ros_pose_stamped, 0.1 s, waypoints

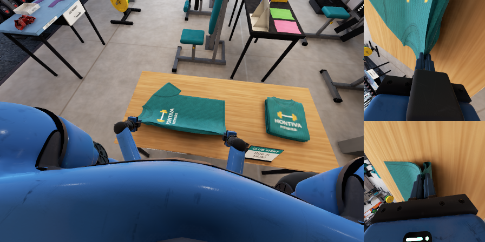R 415 -253 80, 56 1 -83, -83 -1 -56, 7. L 421 374 87, 58 0 -81, -81 0 -58, 5. Base. Camera 91 9 885, 43 6 -90, 15 -99 0
right_pose: {position: {x: 0.4150, y: -0.2534, z: 0.0795}, orientation: {x: -0.679, y: 0.673, z: -0.205, w: 0.208}}
right_gripper: {position: 0.0075}
left_pose: {position: {x: 0.4211, y: 0.3737, z: 0.0874}, orientation: {x: -0.674, y: 0.672, z: -0.217, w: 0.215}}
left_gripper: {position: 0.0050}
base: {forward: 0.0000, left: 0.0000, turn_left: 0.000}

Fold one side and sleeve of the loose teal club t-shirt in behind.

right_pose: {position: {x: 0.3916, y: -0.2540, z: 0.0658}, orientation: {x: -0.699, y: 0.693, z: -0.125, w: 0.127}}
right_gripper: {position: 0.0082}
left_pose: {position: {x: 0.3947, y: 0.3739, z: 0.0696}, orientation: {x: -0.695, y: 0.691, z: -0.141, w: 0.141}}
left_gripper: {position: 0.0000}
base: {forward: -0.0006, left: -0.0004, turn_left: 0.000}
